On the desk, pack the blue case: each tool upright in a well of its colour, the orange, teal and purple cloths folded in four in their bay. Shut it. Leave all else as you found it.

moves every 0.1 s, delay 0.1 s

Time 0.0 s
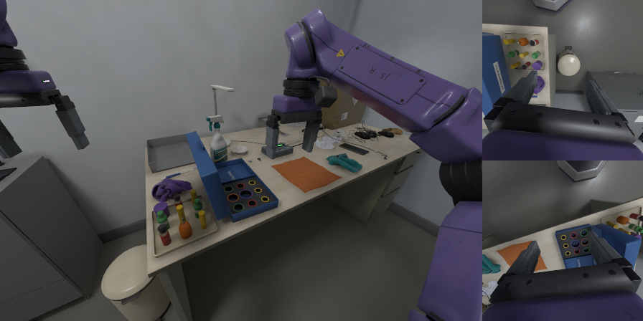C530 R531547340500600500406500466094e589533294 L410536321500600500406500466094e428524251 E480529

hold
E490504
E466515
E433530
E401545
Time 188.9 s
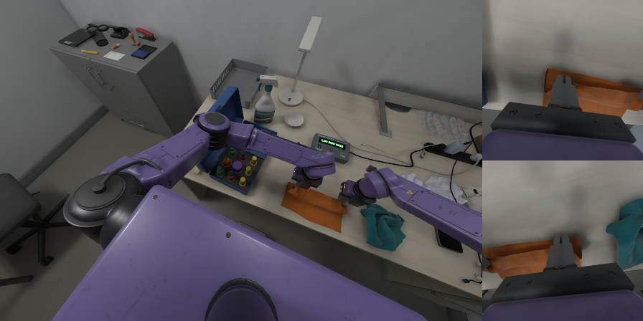C563 R604666291503600507592500460003e631571220 L562666307503600507592500460003e481597324 E525562

R491492479508500496500 L492494483508500497500
R491497479508500496500 L492498482508500496500
R491502479508500496500 L492502482509500496500
R491506479508500496500 L492506482509500496500
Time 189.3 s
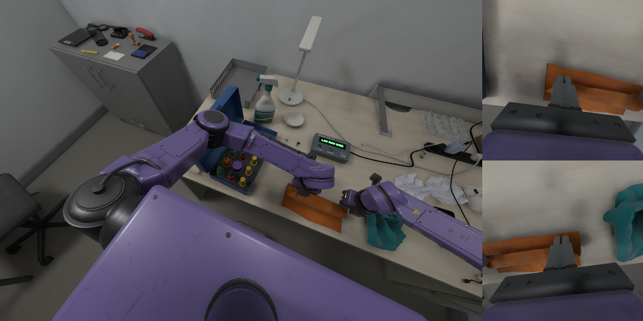C563 R601663285507598516592500460003e631571209 L560664301507599516592500461003e480596325 E525562

R491508479509500496500 L492508482509500497500
R491510480509500497500 L493510483508500497500
R491512481509500497500 L493512484508500497500
R492514483507500497500 L494514486507500497500
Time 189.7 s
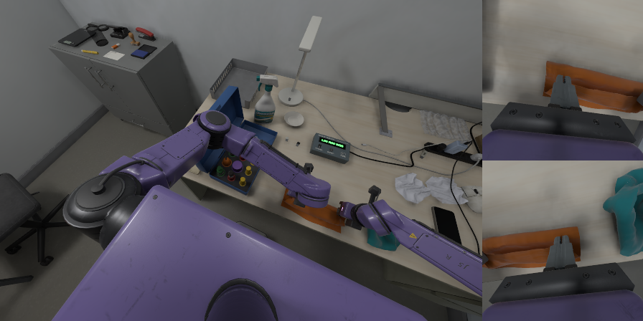C563 R598666278511596525592500460003e631574200 L558666296511596525592500461003e481596324 E525562

R493514485507500497500 L494514487507500497500
R495512489 L496511491505500498500
R497508493503500498500 L497507494
R498504496502500499500 L499504497502500499500
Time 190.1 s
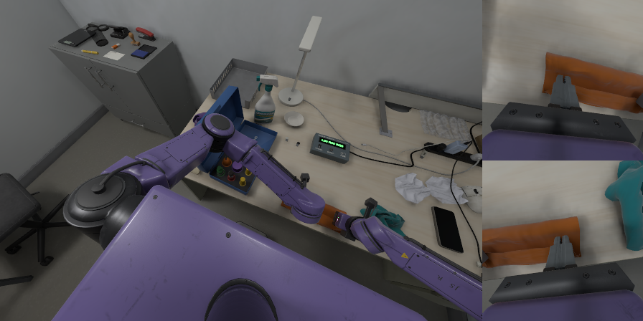C563 R596670273514593533592500460003e630577195 L556670291514593533592500461003e483598323 E525562

L499502499
hold
hold
hold
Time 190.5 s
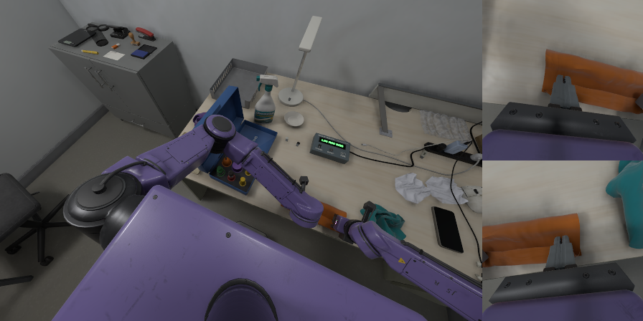C563 R595671272515593535592500460003e629577195 L555671291515593534592500461003e484598322 E525562

Le496510498
Le489525494
Le483539489
R500500500 Le480545484
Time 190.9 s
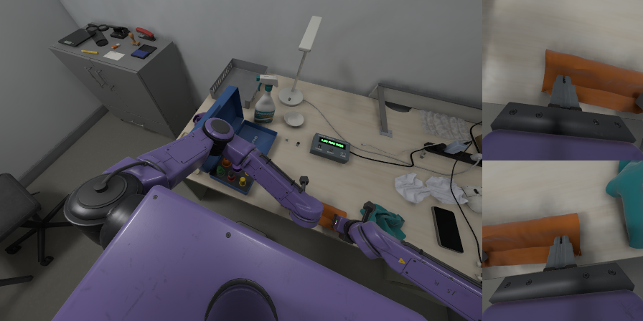C563 R595671272515593535592500460003e629577195 L555671291515593534592500460003e482601322 E525562

Le480547479
Le480546475
Le481545471
Le483542467
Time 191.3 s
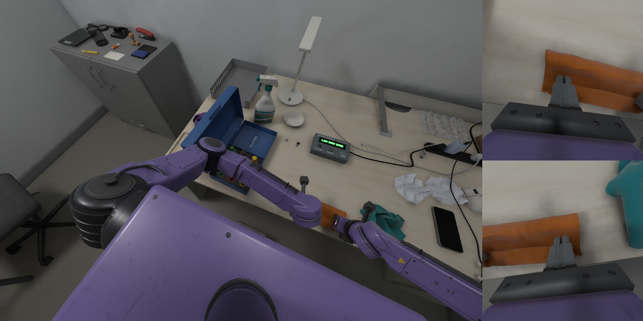C563 R595671272515593534592500460003e629577195 L556671290515593534592500460003e476616316 E525562

Le484540463
Le486538459
Le487535455
R500499501 L500499501e491526463
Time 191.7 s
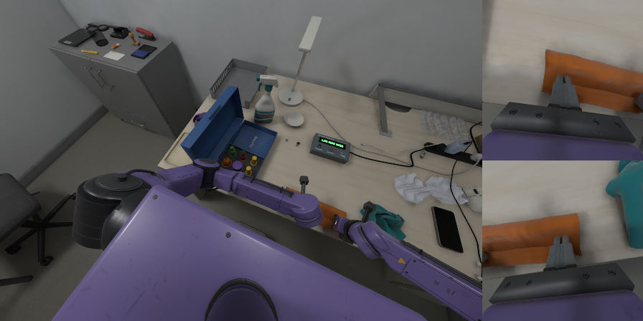C563 R595671272515593534592500460003e629577195 L556671291515593534592500460003e470629304 E525562

R501497502 L500498502502500500500e495514478
R503492507502500499500 L502493506503500499500
R505487512505500498500 L504487511505500498500
R507481517507500497500 L507481516507500497500
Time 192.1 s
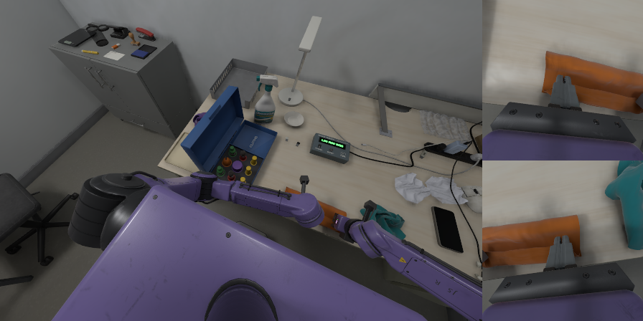C563 R596670273515592535592500460003e629577195 L556670292515592536592500460003e468635296 E525562

R508477519508500496500 L508477519508500497500
R509476521509500496500 L508476520509500496500
R509475521509500496500 L508475521509500496500
R509475522509500496500 L508475521509500496500
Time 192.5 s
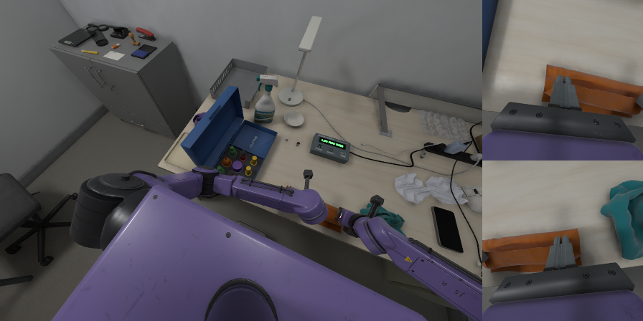C563 R598663279519588544592500460003e629577193 L558663298519588543592500460003e470632299 E525562

R509475521509500496500 L509475520509500496500e506490510
R509476521510500496500 L509475520510500496500e506491509
R509477521511500495500 L509477520511500496500
R509478521512500495500 L508478521513500495500
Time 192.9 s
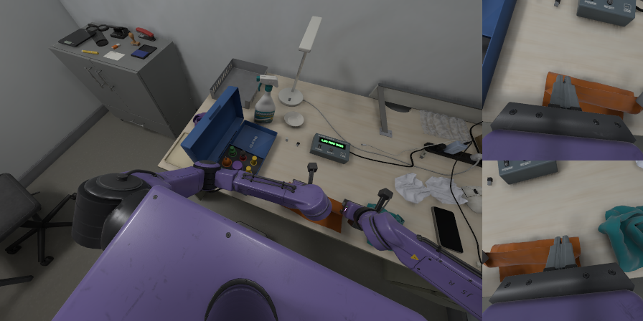C563 R601655286523582552592500460003e629576192 L561655304523582552592500460003e472629303 E525562

R509478521513500494500 L508479521513500494500
R508479520514500494500 L508479521514500494500
R508480519514500494500 L508480519514500494500
R506483515514500494500 L507483515514500494500
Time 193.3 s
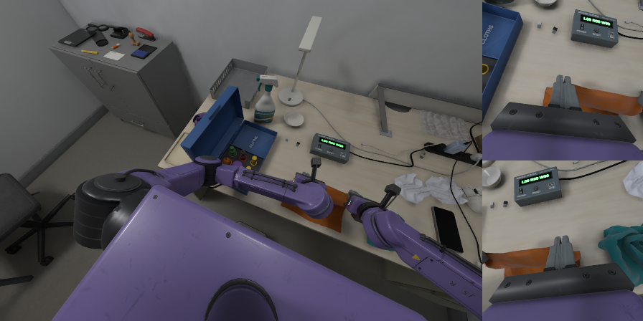C563 R604648293528572564592500460003e629576191 L564648311528572564592500460003e473627306 E525562

R504488510514500494500 L504488510513500494500
R502494504513500494500 L502493504513500495500
R500498499513500494500 L499497499513500495500e497503499
R498501495513500494500 L498501495514500494500
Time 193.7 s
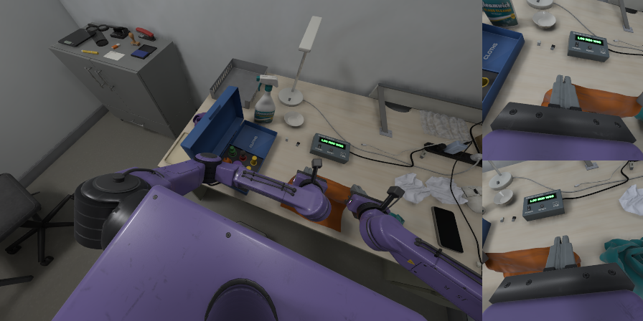C563 R606644296532560574592500460003e628576191 L566644314532560573592500460003e473625308 E525562

R497504492513500495500 L497505493513500494500
R495508490513500495500 L495509490513500494500
R494514487512500495500 L494514487512500495500
R493518485512500495500 L493518485511500495500
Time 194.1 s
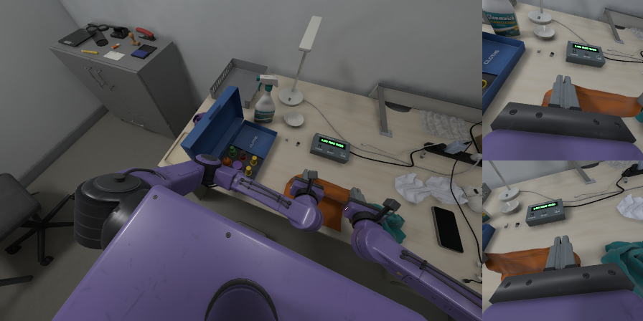C563 R605646294536546581592500460003e628578190 L565646312536546581592500460003e472627307 E525562

R493520484511500495500 L492520483511500496500
R492521483511499495500 L492521482511500496500
R492521482511499495500 L492521482511500496500
R492521482511500495500 L492522482511500495500
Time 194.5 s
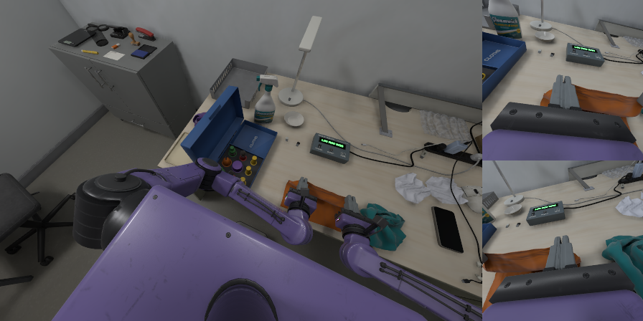C563 R602652288538534586592500460003e629580196 L562652306538533586592500460003e471629304 E525562

R491521482511500495500 L492522482511500495500
R492520483511500496500 L492521482510500495500
R492519483510500496500 L492520483510500496500
R493515486508500497500 L494515486508500497500
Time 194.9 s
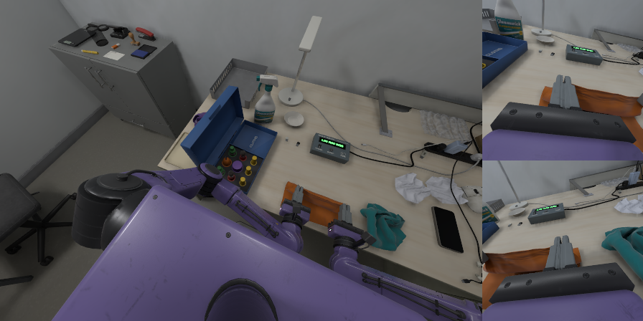C563 R600659282539521590592500460003e630586205 L560659300539521590592500460003e471632300 E525562

R495510490506500498500 L496510491505500498500
R497506495 L498506495
hold
R500501500 L499501499501500500500
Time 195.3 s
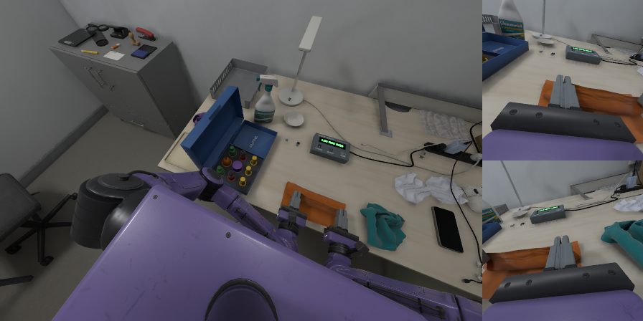C563 R598663279539514591592500460003e629592210 L558663297540514591592500460003e472633297 E525562

hold
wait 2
R500500499
L500501499
R499502497501500499500 L499502497501500499500e498503495
